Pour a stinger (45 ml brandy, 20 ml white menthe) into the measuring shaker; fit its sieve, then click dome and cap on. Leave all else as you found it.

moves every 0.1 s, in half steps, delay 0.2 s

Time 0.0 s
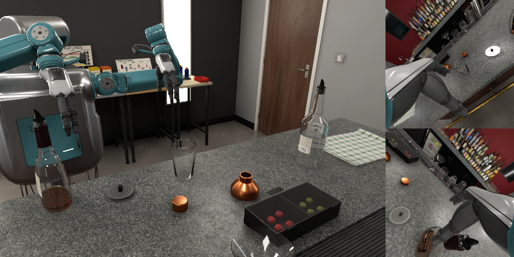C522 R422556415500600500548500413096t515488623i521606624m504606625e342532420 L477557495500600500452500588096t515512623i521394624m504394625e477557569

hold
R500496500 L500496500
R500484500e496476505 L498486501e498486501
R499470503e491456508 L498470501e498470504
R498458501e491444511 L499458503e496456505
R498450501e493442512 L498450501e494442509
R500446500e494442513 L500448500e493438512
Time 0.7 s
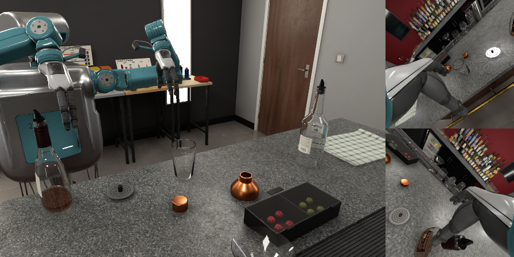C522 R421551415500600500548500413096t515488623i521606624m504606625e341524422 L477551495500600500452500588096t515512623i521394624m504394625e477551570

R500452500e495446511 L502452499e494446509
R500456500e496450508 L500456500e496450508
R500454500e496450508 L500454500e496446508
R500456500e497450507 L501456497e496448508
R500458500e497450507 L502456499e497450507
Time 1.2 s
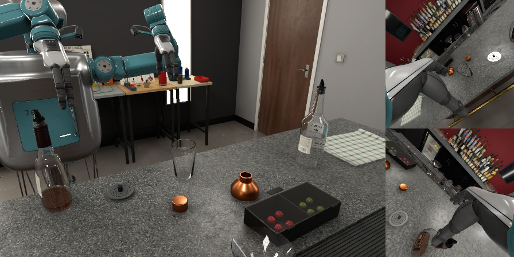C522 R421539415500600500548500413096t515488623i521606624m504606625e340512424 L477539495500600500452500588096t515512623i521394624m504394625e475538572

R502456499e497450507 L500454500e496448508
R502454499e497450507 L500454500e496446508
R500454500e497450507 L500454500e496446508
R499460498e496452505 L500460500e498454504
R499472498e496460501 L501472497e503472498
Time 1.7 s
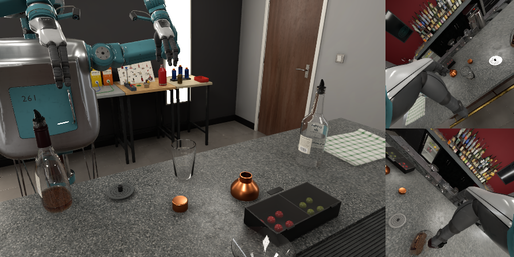C522 R422527415500600500548500413096t515488623i521606624m504606625e339498426 L477527495500600500452500588096t515512623i521394624m504394625e474523574

R501486497e497474499 L501484497
hold
L500500500
hold
hold
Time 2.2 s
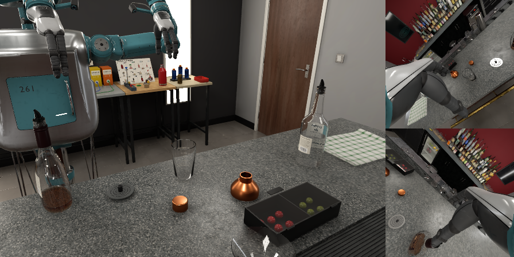C522 R422522415500600500548500413096t515488623i521606624m504606625e338490427 L477522495500600500452500588096t515512623i521394624m504394625e474517574

hold
B500503498
B499510494
B498519489
B498529484
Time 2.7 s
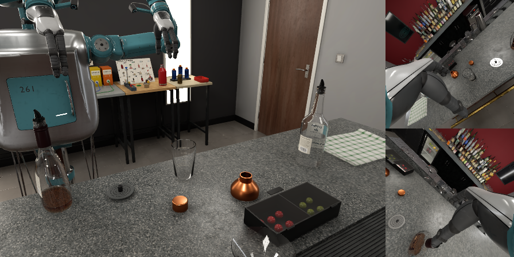C522 R421522415500600500548500412096t515488623i521606624m504606625e339490427 L477522494500600500452500588096t515512623i521394624m504394625e475517574

B497538479
B496546474
B496553469
B497558466
B496562464
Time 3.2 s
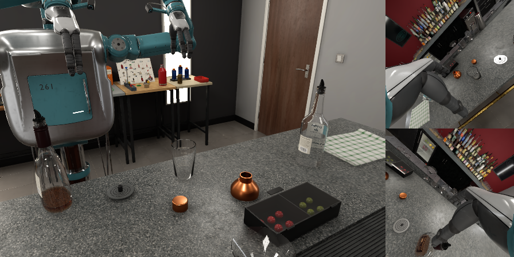C522 R430522420500600500541500409096t515488623i521606624m504606625e347490437 L492522495500600500459500591096t515512623i521394624m504394625e493517575

B496565463
B496567462
B496567461
B496566462
B496563464
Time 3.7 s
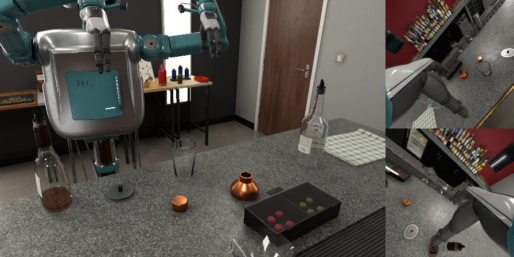C522 R448521429500600500526500403096t515488623i521606624m504606625e370490460 L521522493500600500474500597096t515512623i521394624m504394625e537517571

B496558466
B497553469
B497546473
B497539478
R497500499 B498530483
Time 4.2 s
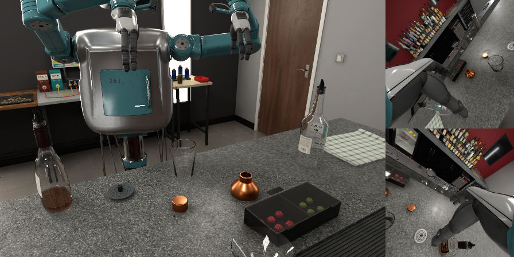C522 R462521433500600500515500401096t515488623i521606624m504606625e386490472 L542522488500600500486500599096t515512623i521394624m504394625e564517564

B498521488
B499511493
hold
hold
hold
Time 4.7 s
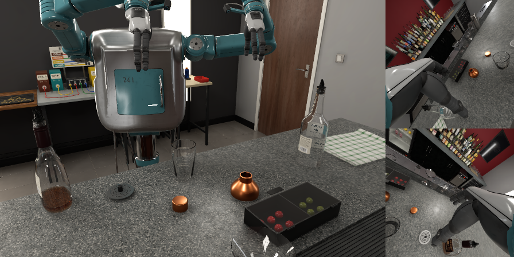C522 R469522434500600500510500400096t515488623i521606624m504606625e396490478 L551522485500600500491500600096t515512623i521394624m504394625e579517559

hold
hold
hold
hold
hold
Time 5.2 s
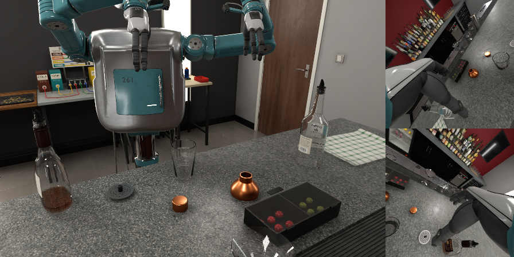C522 R468522434500600500510500400096t515488623i521606624m504606625e396490478 L550522485500600500491500600096t515512623i521394624m504394625e579517559

hold
R501504502503500498500
R499512506508502497500
R497522509514504493500
R497530517519506489500e487510492
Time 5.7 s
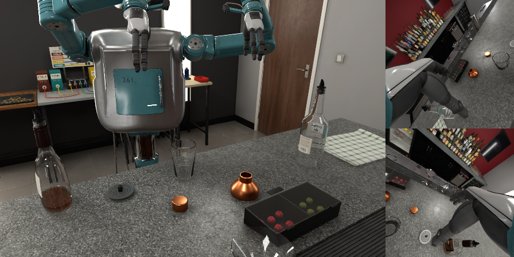C522 R468523435501600503509502400096t515488623i521606624m504606625e396491477 L550522485500600500491500600096t515512623i521394624m504394625e579517559

R497536521526508488500e483512492
R496542527533510485500e481520489
R494546535541512482500e476528485
R493548540545516482500e471530486
R493548548552520480500e468534485
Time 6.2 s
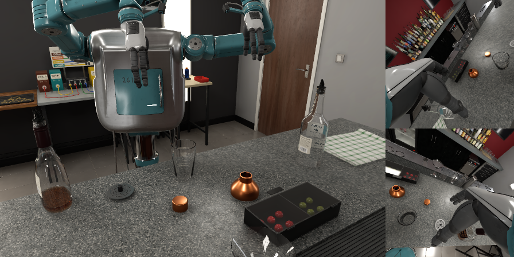C522 R468531441513596524504524403096t515488623i521606624m504606625e392494475 L550522485500600500491500600096t515512623i521394624m504394625e579517559

R491548554559522480500e466538485
R490542560564524481500e464542486
R488534565571528484500e461548488
R488524568577532485500e457550490
R485514568582534486500e454552492
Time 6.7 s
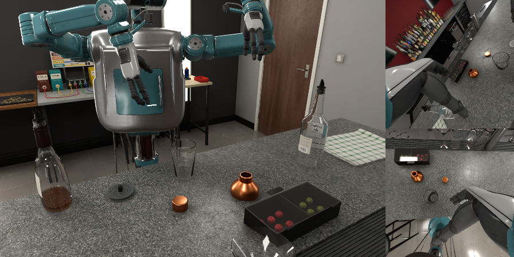C522 R466543459540563566494574433096t515488623i521606624m504606625e381506471 L550522485500600500491500600096t515512623i521394624m504394625e579517559

R480504564590534490500e452556496
R478492558595534494500e448560501
R476482550598534499500e444562506
R472472538602534502500e445564511
R468466524609530504500e442564517
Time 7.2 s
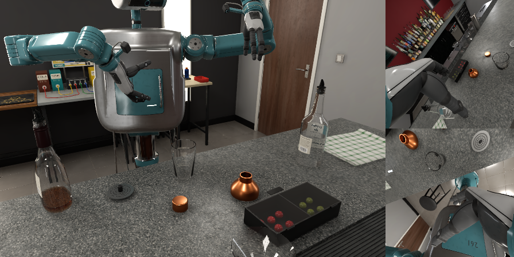C522 R463541474565504576491600502096t515488623i521606624m504606625e370518470 L550522485500600500491500600096t515512623i521394624m504394625e579517559

R462460508613526507500e441558523
R457464493616522509500e440558528
R453466476618518510500
R448472462619512509500
R441482451621506505500
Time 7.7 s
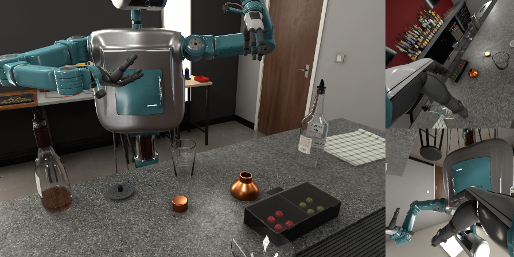C522 R454529475582451529498549587096t515488623i521606624m504606625e355533475 L550522485500600500491500600096t515512623i521394624m504394625e579517559

R436492440622502503500e445542547
R430506431620498499500e446530548
R426520429618496493500
R423536429615494488500
R420548431611494483500
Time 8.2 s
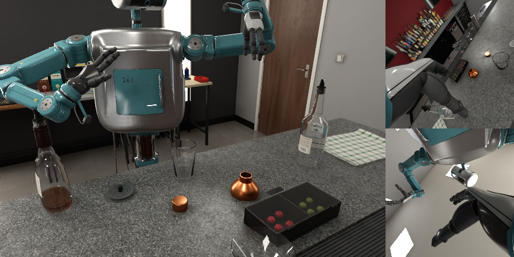C522 R438527458585456470500444583096t515488623i521606624m504606625e340545487 L550522485500600500491500600096t515512623i521394624m504394625e579517559

R416560436608494478500
R415570444605496473500
R416578453597498469500
R418584463591500468500
R419586472585502465500
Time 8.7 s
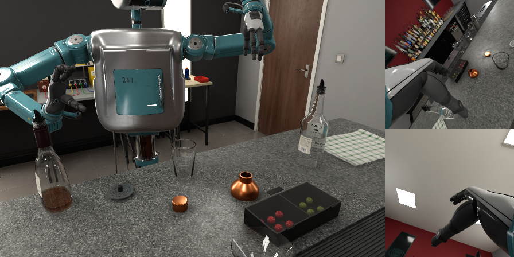C522 R414546439582488444478403489096t515488623i521606624m504606625e326551505 L550522485500600500491500600096t515512623i521394624m504394625e579517559

R421588483579506464500
R425586492573510466500
R430582499566510466500
R434576506558512468500
R443570512552514470500
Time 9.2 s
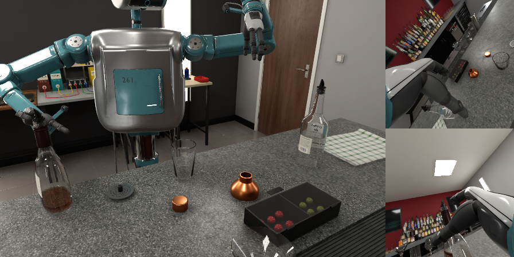C522 R395567435578503438452439437096t515488623i521606624m504606625e319549514 L550522485500600500491500600096t515512623i521394624m504394625e579517559

R450564514544514473500
R455554516538512477500
R461546517533512481500
R470538516528510484500
R477528513520508487500
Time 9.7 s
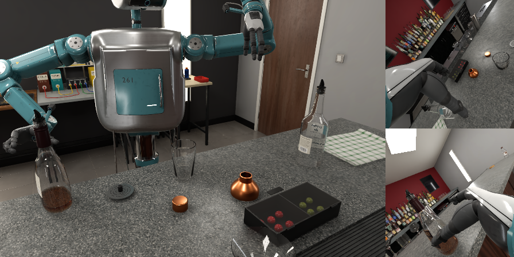C522 R380584439573511432434484427096t515488623i521606624m504606625e315546522 L550522485500600500491500600096t515512623i521394624m504394625e579517559

R484518508512506492500
R491510504507504496500
R497504502
hold
hold
